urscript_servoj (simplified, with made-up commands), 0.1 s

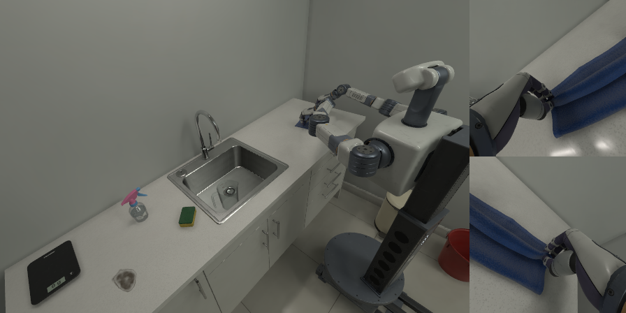R joints 67 36 -49 52 72 -52 -18, 781 -323 951, 18 7 -98, 91 36 19, 0, tips 17 49 120, 21 63 126, 3 58 125, -12 52 122, -28 54 109. L joints 85 -15 -93 44 40 -79 87, 707 -112 953, 18 7 -98, -92 -34 -19, 0, tips 17 -44 122, 23 -59 127, 4 -55 125, -12 -47 122, -28 -49 110. Torso joints 683. Camera -284 906 1755, 72 -32 -61, -48 -87 -12
right: servoj([1.1766, 0.6218, -0.8604, 0.9043, 1.2598, -0.9087, -0.3096])
right: rq_move(255)
right: set_thumb([0.017, 0.049, 0.120])
right: set_index([0.021, 0.063, 0.126])
right: set_middle([0.003, 0.058, 0.125])
right: set_ring([-0.012, 0.052, 0.122])
right: set_little([-0.028, 0.054, 0.109])
left: servoj([1.4789, -0.2642, -1.6223, 0.7660, 0.6903, -1.3848, 1.5099])
left: rq_move(255)
left: set_thumb([0.017, -0.044, 0.122])
left: set_index([0.023, -0.059, 0.127])
left: set_middle([0.004, -0.055, 0.125])
left: set_ring([-0.012, -0.047, 0.122])
left: set_little([-0.028, -0.049, 0.110])
set_torso([0.683])

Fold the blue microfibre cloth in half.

right: servoj([1.1762, 0.6227, -0.8604, 0.9055, 1.2598, -0.9088, -0.3088])
right: set_thumb([0.021, 0.078, 0.101])
right: set_index([0.020, 0.035, 0.114])
right: set_middle([0.004, 0.046, 0.120])
right: set_ring([-0.012, 0.053, 0.122])
right: set_little([-0.028, 0.055, 0.109])
left: servoj([1.4781, -0.2555, -1.6220, 0.8121, 0.6851, -1.4135, 1.5343])
left: set_thumb([0.022, -0.080, 0.099])
left: set_index([0.018, -0.027, 0.112])
left: set_middle([0.005, -0.042, 0.118])
